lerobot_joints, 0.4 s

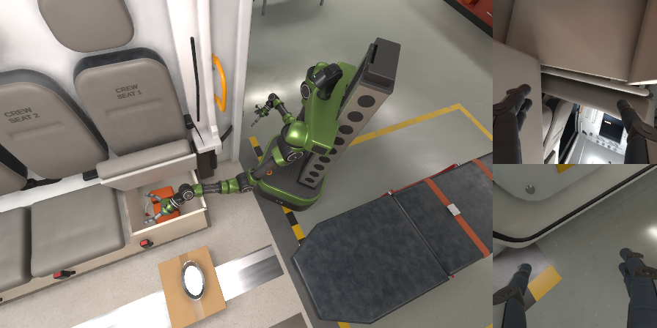R joints 41 -6 96 51 -105 36, 437 -341 155, 51 14 -85, 15 -99 -8, 126, tips 0 -75 146, 12 74 147, -12 74 147. L joints 40 29 79 -36 -44 -58, 672 725 449, 88 38 -27, -43 89 -14, 126, tips 0 73 146, 12 -72 147, -12 -72 147. Torso joints 17. Camera 99 941 1774, 13 -46 -88, -92 -39 7
{"right_j1.pos": 41.1, "right_j2.pos": -6.4, "right_j3.pos": 95.6, "right_j4.pos": 51.3, "right_j5.pos": -105.1, "right_j6.pos": 36.3, "right_grip.pos": 100, "right_thumb_x.pos": 0.0, "right_thumb_y.pos": -74.9, "right_thumb_z.pos": 145.6, "right_index_x.pos": 11.5, "right_index_y.pos": 73.6, "right_index_z.pos": 146.7, "right_middle_x.pos": -11.5, "right_middle_y.pos": 73.6, "right_middle_z.pos": 146.7, "left_j1.pos": 39.9, "left_j2.pos": 29.3, "left_j3.pos": 79.0, "left_j4.pos": -36.3, "left_j5.pos": -43.7, "left_j6.pos": -57.8, "left_grip.pos": 100, "left_thumb_x.pos": 0.0, "left_thumb_y.pos": 72.8, "left_thumb_z.pos": 145.7, "left_index_x.pos": 11.5, "left_index_y.pos": -72.3, "left_index_z.pos": 146.8, "left_middle_x.pos": -11.5, "left_middle_y.pos": -71.7, "left_middle_z.pos": 146.8, "t1.pos": 16.6}

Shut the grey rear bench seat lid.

{"right_j1.pos": 41.1, "right_j2.pos": -6.4, "right_j3.pos": 95.6, "right_j4.pos": 51.3, "right_j5.pos": -105.1, "right_j6.pos": 36.3, "right_grip.pos": 100, "right_thumb_x.pos": 0.0, "right_thumb_y.pos": -74.8, "right_thumb_z.pos": 145.6, "right_index_x.pos": 11.5, "right_index_y.pos": 73.6, "right_index_z.pos": 146.8, "right_middle_x.pos": -11.5, "right_middle_y.pos": 73.6, "right_middle_z.pos": 146.8, "left_j1.pos": 41.6, "left_j2.pos": 17.9, "left_j3.pos": 99.9, "left_j4.pos": -20.3, "left_j5.pos": -52.8, "left_j6.pos": -24.2, "left_grip.pos": 100, "left_thumb_x.pos": 0.0, "left_thumb_y.pos": 72.8, "left_thumb_z.pos": 145.7, "left_index_x.pos": 11.5, "left_index_y.pos": -72.4, "left_index_z.pos": 146.1, "left_middle_x.pos": -11.5, "left_middle_y.pos": -71.6, "left_middle_z.pos": 146.9, "t1.pos": 16.6}
